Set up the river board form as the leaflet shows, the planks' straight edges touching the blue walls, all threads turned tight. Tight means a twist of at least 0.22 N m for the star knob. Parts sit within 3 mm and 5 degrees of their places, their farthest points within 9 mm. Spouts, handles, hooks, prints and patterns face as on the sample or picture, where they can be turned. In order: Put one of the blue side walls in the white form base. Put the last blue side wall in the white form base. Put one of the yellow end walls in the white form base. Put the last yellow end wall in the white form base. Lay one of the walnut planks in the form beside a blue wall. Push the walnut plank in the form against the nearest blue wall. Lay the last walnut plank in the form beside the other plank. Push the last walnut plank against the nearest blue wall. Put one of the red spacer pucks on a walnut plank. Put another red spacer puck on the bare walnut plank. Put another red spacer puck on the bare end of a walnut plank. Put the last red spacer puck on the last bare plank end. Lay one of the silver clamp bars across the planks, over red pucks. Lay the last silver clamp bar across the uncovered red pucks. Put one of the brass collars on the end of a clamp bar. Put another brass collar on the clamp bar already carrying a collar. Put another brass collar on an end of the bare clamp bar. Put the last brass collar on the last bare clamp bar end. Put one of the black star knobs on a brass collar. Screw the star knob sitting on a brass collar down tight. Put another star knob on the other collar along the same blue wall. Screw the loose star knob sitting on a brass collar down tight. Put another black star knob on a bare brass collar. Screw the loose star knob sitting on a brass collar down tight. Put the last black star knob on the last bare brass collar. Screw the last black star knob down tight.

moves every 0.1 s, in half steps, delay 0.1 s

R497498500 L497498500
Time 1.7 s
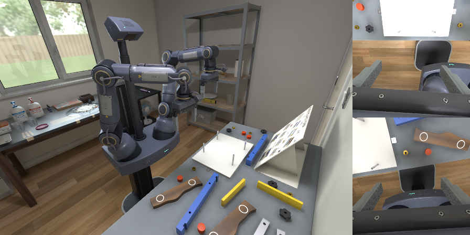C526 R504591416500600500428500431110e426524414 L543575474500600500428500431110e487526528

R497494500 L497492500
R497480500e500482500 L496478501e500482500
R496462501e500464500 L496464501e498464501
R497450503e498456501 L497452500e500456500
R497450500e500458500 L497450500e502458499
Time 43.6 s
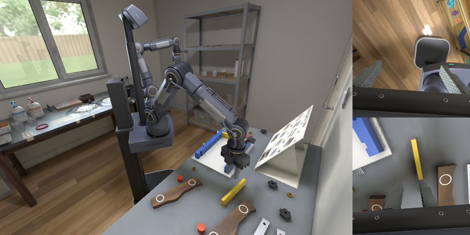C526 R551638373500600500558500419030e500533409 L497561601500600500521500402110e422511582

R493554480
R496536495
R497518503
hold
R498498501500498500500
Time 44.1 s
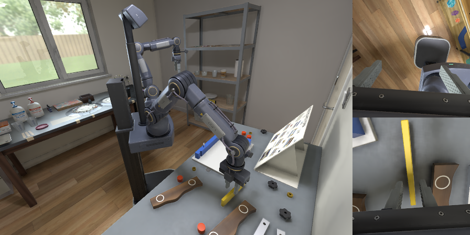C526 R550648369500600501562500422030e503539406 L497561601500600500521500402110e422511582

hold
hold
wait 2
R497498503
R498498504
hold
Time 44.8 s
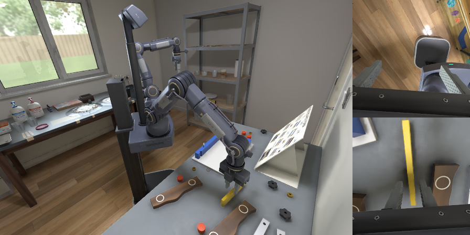C526 R550648370500600501563501422030e503539406 L497561601500600500521500402110e422511582

hold
hold
R497512500
R497528500
R498536501
R500530500499500498470
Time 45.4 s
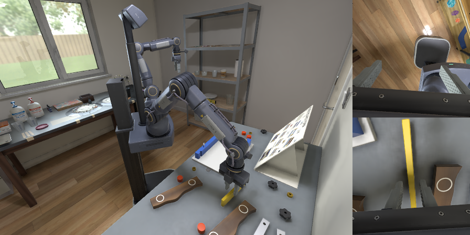C526 R550653370500600501563501422030e504542404 L497561601500600500521500402110e422511582

R498520501
R498508501
hold
R498498501
hold
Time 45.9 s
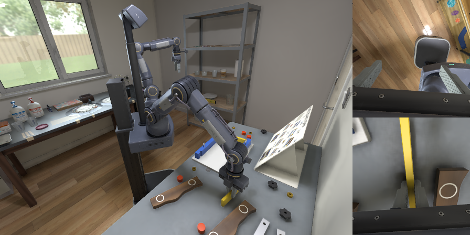C526 R550657370500600500563500422011e505543403 L497561601500600500521500402110e422511582

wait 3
R497484503500502500500
R497464505500504500500
R495434510500506500500
R493410516500512500500
R490400532500524500500
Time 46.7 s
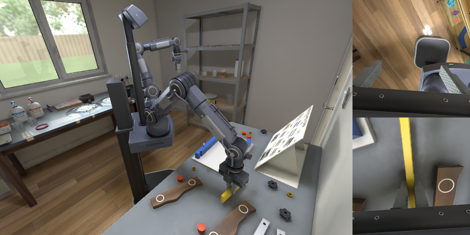C526 R550647371500600500560500420011e501535408 L497561601500600500521500402110e422511582

R487408553500536500500
R481436574500552500500
R475458594500566500500
R472480607501576502500
R472492613501580502500
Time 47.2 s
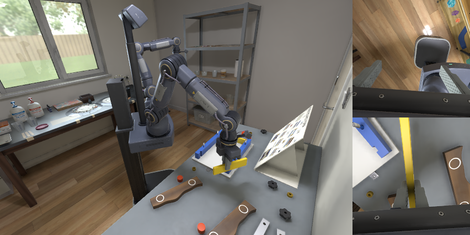C526 R545629390500600499518499402011e491520422 L497561601500600500521500402110e422511582

R472498613502582499500
R472500607502580499500
R473504598501572502500
R477510585501562502500
R486526558502544499500e504502502
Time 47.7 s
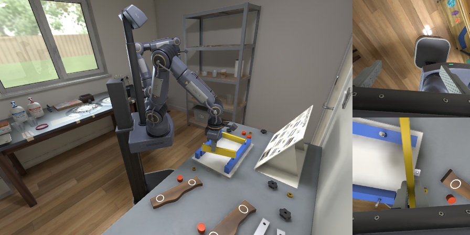C526 R538629419499600499448499415011e485514430 L497561601500600500521500402110e422511582

R491542533502526499500
R494544515500512500500
R497534505500504500500
R498524501
R499516498
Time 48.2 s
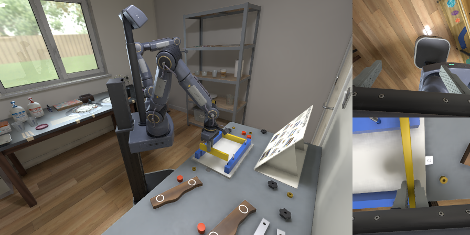C526 R536639426500600500434500425011e492517429 L497561601500600500521500402110e422511582

R499508498
hold
hold
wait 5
R499502498
R499506498
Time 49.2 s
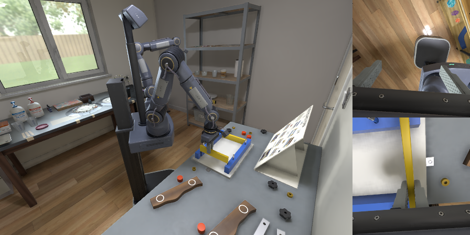C526 R536641426500600500434500425011e493517429 L497561601500600500521500402110e422511582

R497508500
R497508500
R497510500
R497512500
R497508500
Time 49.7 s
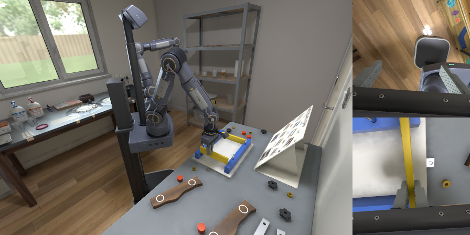C526 R536644426500600500434500425011e496519428 L497561601500600500521500402110e422511582

hold
hold
R500512500
R500526500
R497534500
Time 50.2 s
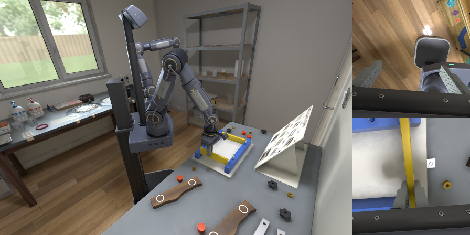C526 R536647426500600500434500425011e499521428 L497561601500600500521500402110e422511582

R497530500
R498522501
R498512501499500498514
hold
R497502500
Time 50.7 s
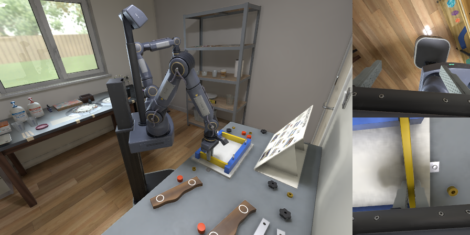C526 R537653426500600500434500425011e503523427 L497561601500600500521500402110e422511582

hold
R499500498500500500500
hold
R497498500
hold
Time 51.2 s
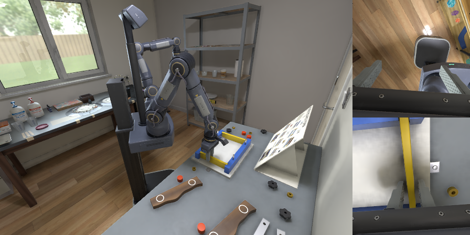C526 R537653426500600500434500425025e504523427 L497561601500600500521500402110e422511582

hold
hold
R499484498
R497468497500498500500
R490452488500492500500
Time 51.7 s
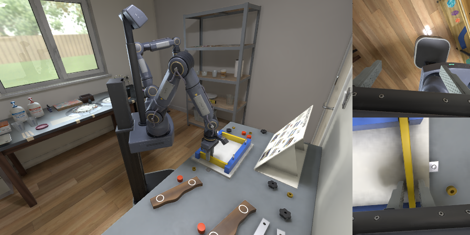C526 R536650425500600500434500425025e501522427 L497561601500600500521500402110e422511582

R478446471500484500540
R461460447500468500540
R443480423500454500540
R429492413500444500540
R421498412500442500540
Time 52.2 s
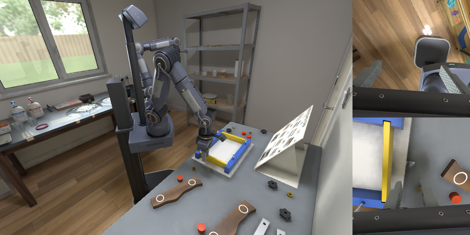C526 R524641409500600500463500407048e485517425 L497561601500600500521500402110e422511582

R415500415500440500529
R411500416500440500500
R409500420498440501500
R407502424498442501500
R410506427500444500500
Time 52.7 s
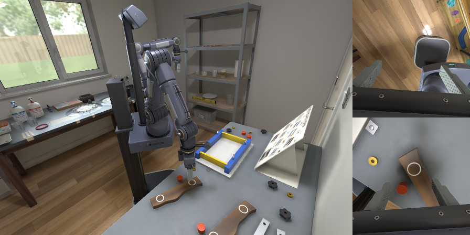C526 R500642387500600500517500401077e478517421 L497561601500600500521500402110e422511582

R414512432500448500500
R436530449498462501500
R459548467498474501500
R479548484498486501500
R490536495
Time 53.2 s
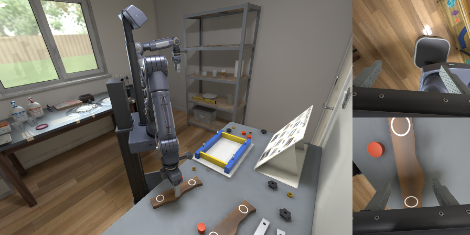C526 R485651374500600500547500412077e477523410 L497561601500600500521500402110e422511582

R498518501
hold
hold
hold
R500510500
R500522500
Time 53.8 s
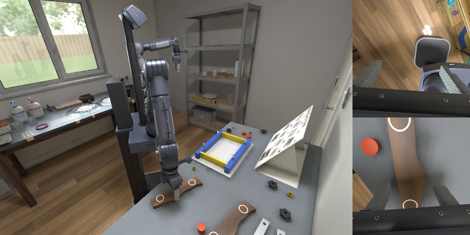C526 R485654374500600500547500412077e478525408 L497561601500600500521500402110e422511582

R501526502500498500500
R500522503499498498460
R498516501499500498460
R498508501500500500460
R500502500500500500460
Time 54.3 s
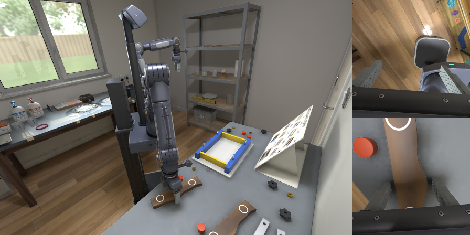C526 R485660374500600500547500412064e479529404 L497561601500600500521500402110e422511582

R500500500500500500460
R500500500500500500490
R500500500500500500490
R500500500500500500490
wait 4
R500484503
R503464503
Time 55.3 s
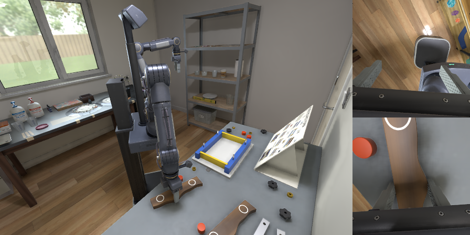C526 R485659374500600500547500412057e479528405 L497561601500600500521500402110e422511582

R508434506
R516408510500498500500
R532394520502496499500
R551398533502494499500
R570422546500492500500
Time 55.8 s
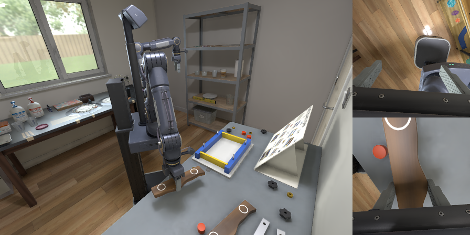C526 R491638377500600500549500413057e474515423 L497561601500600500521500402110e422511582

R587440557500490500500
R592464566500488500500
R593480573502488499500
R592490582502488499500
R588496586502488499500
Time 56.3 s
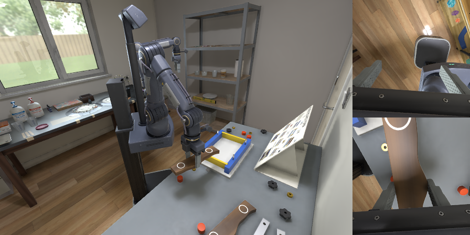C526 R515626395500600500558500418057e473512429 L497561601500600500521500402110e422511582

R584500591502486499500
R580500592502488499500
R576502596502488499500
R571502600500488500500e543518480
R566504606500488500500e551522480
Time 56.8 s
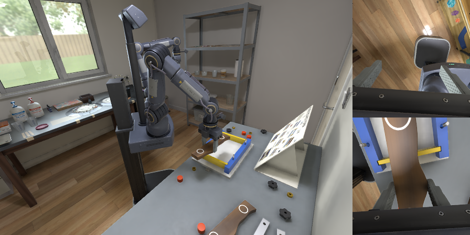C526 R537627420500600500567500426057e481515425 L497561601500600500521500402110e422511582

R560508606502488499500
R551518598502488499500
R542532585502492499500
R528552558502494499500
R513564528
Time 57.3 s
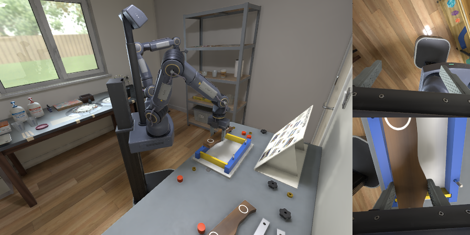C526 R552633446500600500574500433057e500523423 L497561601500600500521500402110e422511582

R502558512
R497538503
R497516500
hold
R499498498
